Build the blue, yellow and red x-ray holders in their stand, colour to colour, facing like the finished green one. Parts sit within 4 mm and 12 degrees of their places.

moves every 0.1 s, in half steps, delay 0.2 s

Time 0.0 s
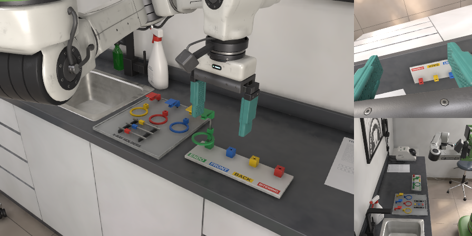C529 R519581391500600500425500566094e480541462

hold
B501504500
B504513500
B508526500
B512538500
B515548500
B517554500
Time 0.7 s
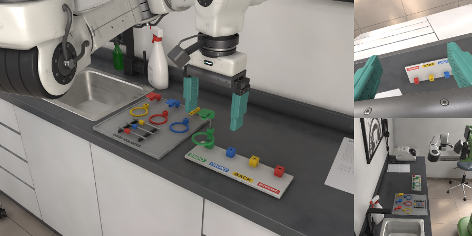C529 R514581398500600500425500566094e477540467

B518557499
B518557499
B517553500
B515547500
B512538500
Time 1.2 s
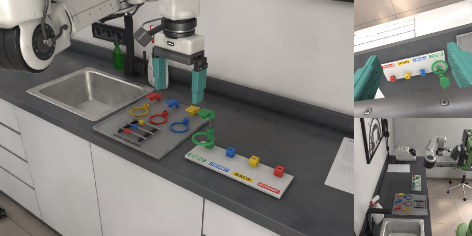C529 R496581427500600500425500566094e458541498

B508526500
B504513500
hold
hold
hold
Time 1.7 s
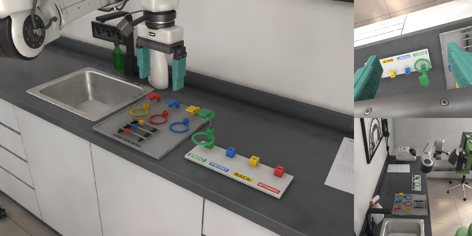C529 R490581438500600500425500566094e452541509

hold
R495512511499502502460e477492509
R490526527500506504460e457482515
R486544545498518511460e441480519
R484556559498530518500e446504518
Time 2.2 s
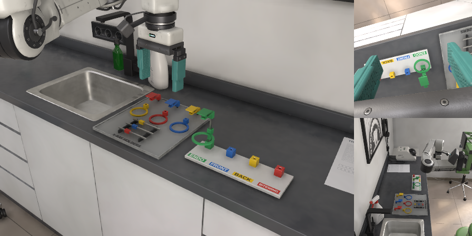C529 R489583440499600500426499567094e448539510

R482564566498538522500e454526516
R478566569498542525460e466510509
R478566569497544527460e474506507
R478566569497544527460e486508503
R479568570497546527465e497494501
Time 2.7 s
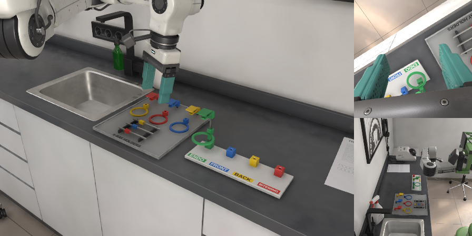C529 R484600457478598501454489588063e437541513

R478566572497546527500e507490497
R478564572497546527500
R478566569497544527500
R478564569497544527500e517518496
R481564568497546527500e528494494
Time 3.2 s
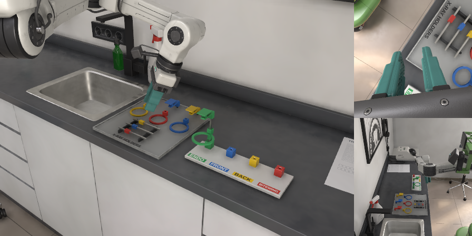C529 R479618476457590512496485599028e437543513

R479564570497546527500e534496491
R479564570498546525500e531508491
R478566569498544525500e525522494
R481564568498542525500
R482560562498538522500e509538496
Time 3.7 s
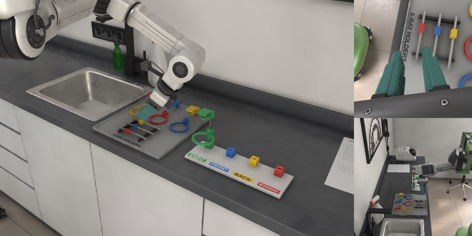C529 R474633493446579528535491593028e443544512

R484550556497530517500
R486540541499518509500
R492528528501508503500
R496512514
R498502506500500500500
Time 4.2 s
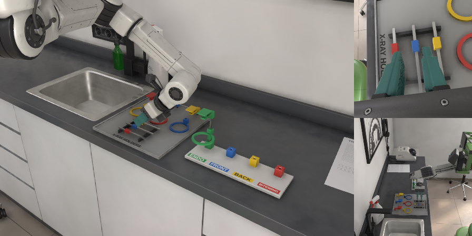C529 R469648508443571541559500581028e446553511

hold
hold
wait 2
R499516497
R499532497500502500500
R499536497
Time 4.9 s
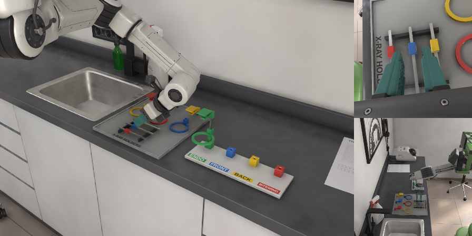C529 R469648508443571541559500581028e446554511

R498530499
R498518499
hold
hold
hold
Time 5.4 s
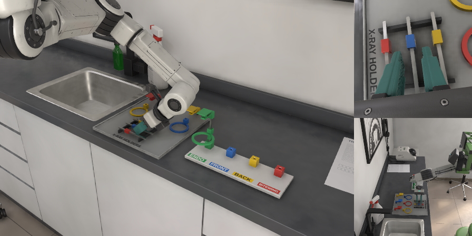C529 R469656508443571542560500580028e447559510

hold
R498500499500500500472
hold
hold
hold
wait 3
